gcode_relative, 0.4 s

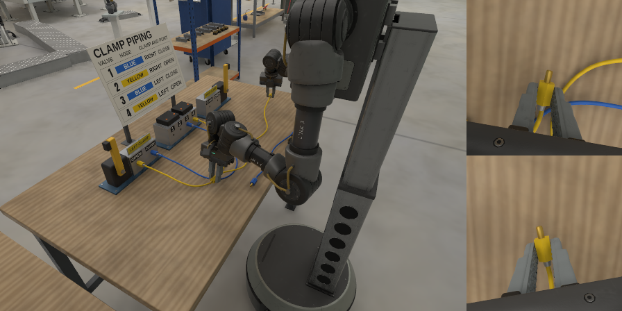R 393 -440 903, 4 -21 -98, -98 -20 0, 18. L 335 254 902, 3 20 -98, 99 -15 0, 18. Base. Camera -57 881 1572, 36 -70 -61, -89 -45 0

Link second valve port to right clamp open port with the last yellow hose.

T1 G91 G1 X32.0 Y22.0 Z5.4 A0.0 B-0.3 C14.5 S0.0
T2 G91 G1 X56.6 Y-26.2 Z5.7 A0.3 B0.0 C-15.0 S0.0
